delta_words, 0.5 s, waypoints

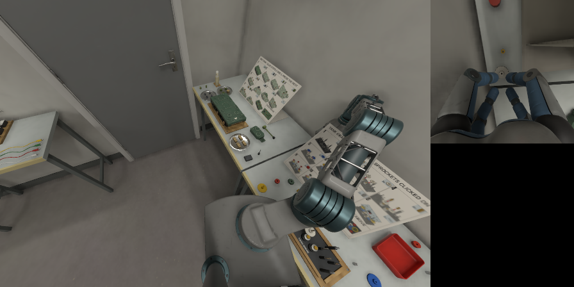R 634 673 496, 0 100 0, -90 0 43, 29, tips 0 -24 158, 23 0 158, 0 24 158, -24 0 158. Base. Camera 756, 0 82 58, 100 0 0

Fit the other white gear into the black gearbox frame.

R right 1 down 63 away 3 ccw 5 close 1t500501500i500500500m500500500r500500500 B500500500
